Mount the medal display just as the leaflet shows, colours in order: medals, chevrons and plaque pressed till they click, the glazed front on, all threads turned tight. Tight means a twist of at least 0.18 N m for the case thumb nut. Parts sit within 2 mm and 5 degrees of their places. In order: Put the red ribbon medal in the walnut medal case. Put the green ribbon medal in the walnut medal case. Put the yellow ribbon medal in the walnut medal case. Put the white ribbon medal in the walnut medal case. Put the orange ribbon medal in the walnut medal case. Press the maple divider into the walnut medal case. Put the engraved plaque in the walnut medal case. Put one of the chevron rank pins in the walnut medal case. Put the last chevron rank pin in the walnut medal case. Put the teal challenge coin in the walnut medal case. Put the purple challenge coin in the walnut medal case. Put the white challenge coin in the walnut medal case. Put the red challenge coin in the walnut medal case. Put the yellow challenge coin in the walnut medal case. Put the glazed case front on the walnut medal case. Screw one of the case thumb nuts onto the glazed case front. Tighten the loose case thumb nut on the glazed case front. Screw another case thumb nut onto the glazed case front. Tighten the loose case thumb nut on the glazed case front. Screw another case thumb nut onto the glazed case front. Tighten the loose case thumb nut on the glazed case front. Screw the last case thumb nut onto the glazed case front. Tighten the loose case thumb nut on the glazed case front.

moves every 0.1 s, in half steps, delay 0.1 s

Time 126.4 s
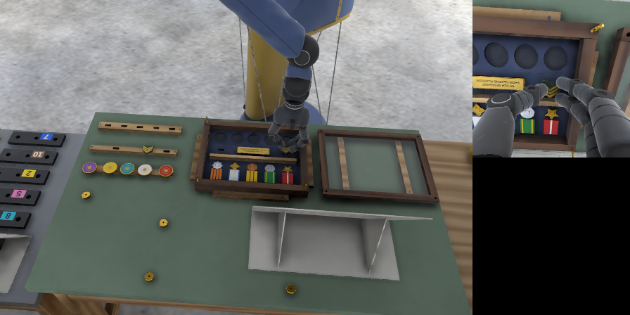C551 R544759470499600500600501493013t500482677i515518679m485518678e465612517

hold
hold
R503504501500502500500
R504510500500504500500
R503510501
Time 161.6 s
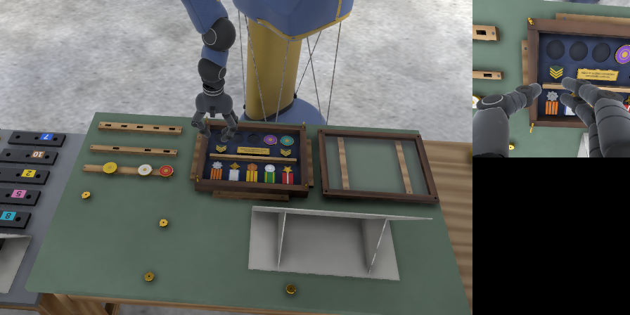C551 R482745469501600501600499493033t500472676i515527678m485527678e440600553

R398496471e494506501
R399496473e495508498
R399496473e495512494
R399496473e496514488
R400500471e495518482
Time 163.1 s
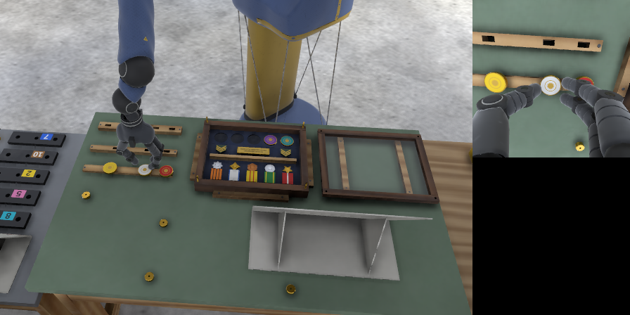C551 R427759453500600500600500493033t500472676i515527678m485527678e435612549

R499510498
R499520494
R500522496
R500516500
R502506504500500500500
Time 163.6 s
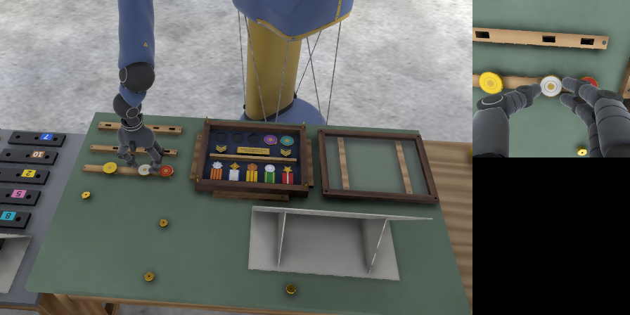C551 R426763452500600500600500493033t500472676i515527678m485527678e434615546

hold
hold
R499496503
Rt500504500i500496500m500495500
Ri500495500
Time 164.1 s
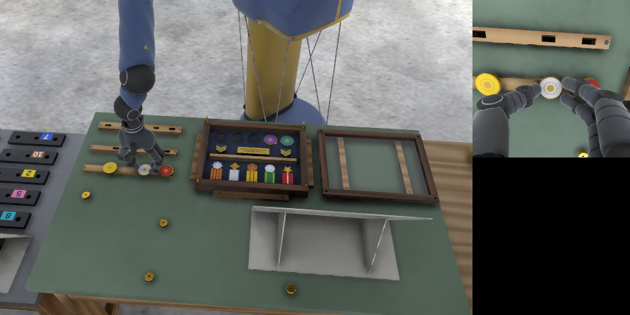C551 R426765452500600500600500493033t500472676i515527678m485527678e434615546

R501498502t500505500i500495500m500495500
Rt500504500i500495500m500495500
Rt500504500i500495500m500495500
Rt500504500i500501500m500499500
Rt500501500i500499500m500498499
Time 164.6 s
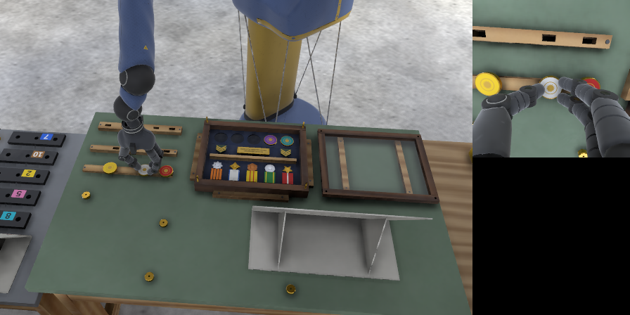C551 R426765452500600500600500493020t500478676i515520678m485521679e434616546

Rt500508497i500493498m500492497
Rt500517493i500485495m500484494
Rt500524489i500480492m500479492
R501490502
R501478502
R504456503
R512438505
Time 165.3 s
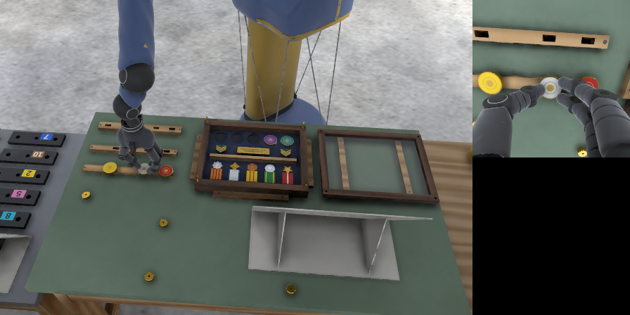C551 R426762451500600500600500493020t500478677i515520678m485521679e434615546

R529426512
R548426520e519458515
R570444527
R586468532
R592486534
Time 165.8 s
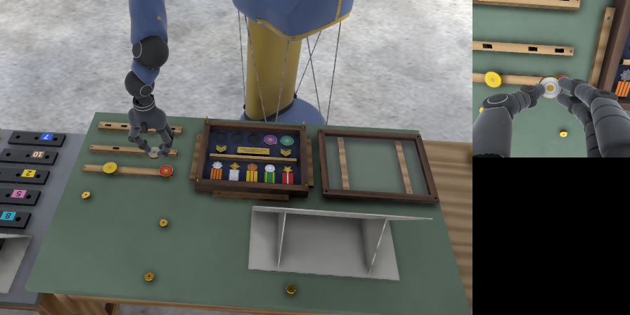C551 R439746456500600499600500493020t500478677i515520678m485521679e438602553

R591496537
R593496538
R593494538e504498495
R591496537e506500490
R592496536e503506489
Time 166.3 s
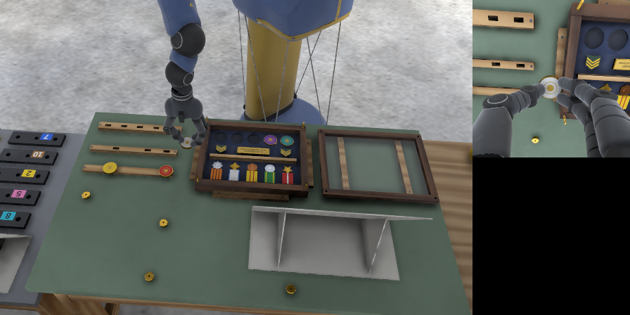C551 R465745465499600499600501493020t500478677i515520678m485521679e439599556

R592496536e503510487
R593496538e503510483
R593496538e505510479
R592498536e508512476
R592498536
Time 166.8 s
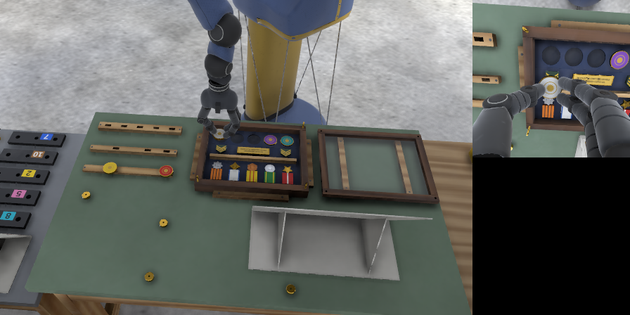C551 R491745475499600499600501493020t500478677i515520678m485521679e441599554

R591500537
R588514536
R580532533e512532449
R557546524
R535550516
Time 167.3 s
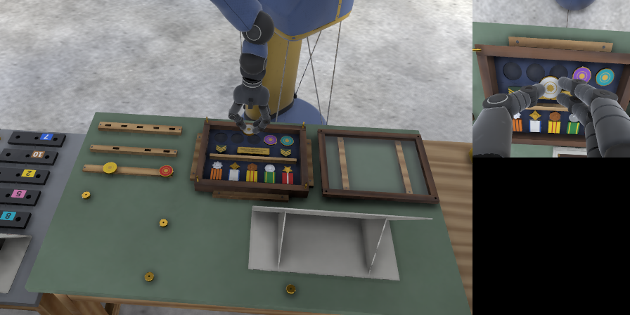C551 R514751484499600500600501493020t500478677i515520678m485521679e444603544

R515540508
R505526506
R503510505
R502500504
hold
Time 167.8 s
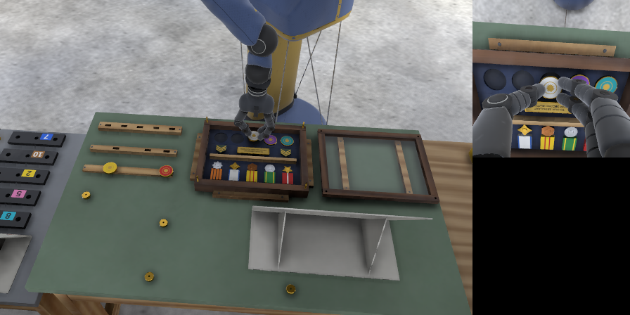C551 R517760485500600500600500493020t500478677i515520678m485521679e445610537

hold
R502504504
R501510506
R501510506
R502508504
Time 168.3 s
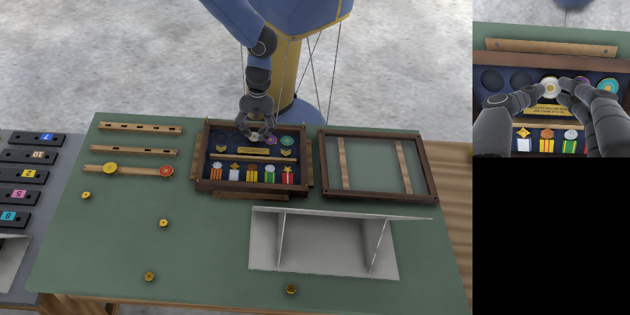C551 R517761485500600500600500493020t500478677i515520678m485521679e444612536

R501508502
R499508503
R499504503
hold
hold
hold
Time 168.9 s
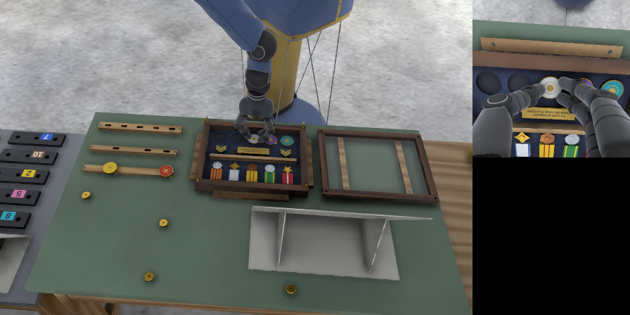C551 R517764485500600500600500493020t500478677i515520678m485521679e444614535

Rt500523489i500481492m500480492
R501496502t500517493i500487495m500486495
R501494502t500504498i500498498m500497498
R502490504t500495500i500505500m500505500
R502480504t500493500i500506500m500506499
R498466501i500507501m500506500e503480514
R490450498t500497500i500503500m500503500e502468526
R481436494m500501500e499462537
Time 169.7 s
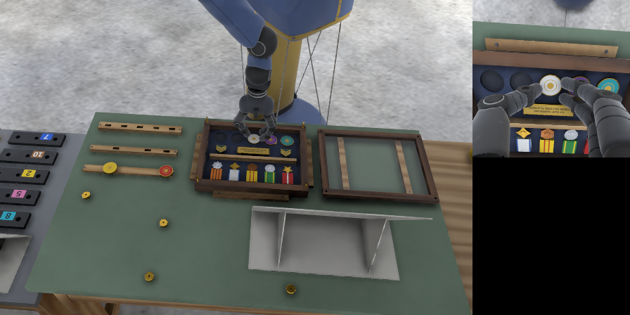C551 R517760485500600500600500493031t500472677i515526678m485526678e445611537

R460434483e493462544
R436442472
R419464465
R413484461
R409494459e493498513
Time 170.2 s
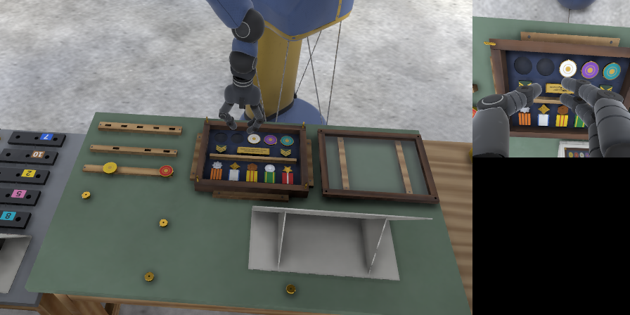C551 R503746479501600500600499493032t500472676i515527678m485527678e442601549

R409496459e497498508
R411498462e496502505
R411496462e496506500
R408496462e495510496
R408498462e498512492
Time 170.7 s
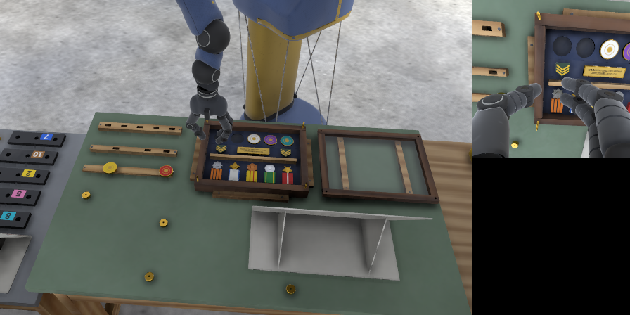C551 R478745467501600500600499493032t500472676i515527678m485527678e440600553

R410498461
R411500462
R414514463
R422530466
R441544476
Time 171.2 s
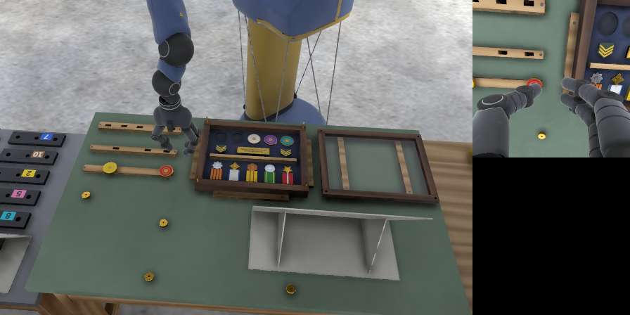C551 R453747456501600500600499493032t500472676i515527678m485527678e439603551

R467550488
R485542497
R496528502
hold
R502500504
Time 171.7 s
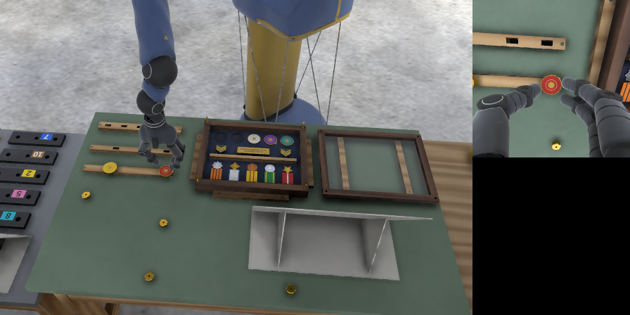C551 R444759452500600500600500493032t500472676i515527678m485527678e436612546

hold
hold
R502508499500498500500e504512482
R503520496
R502522499
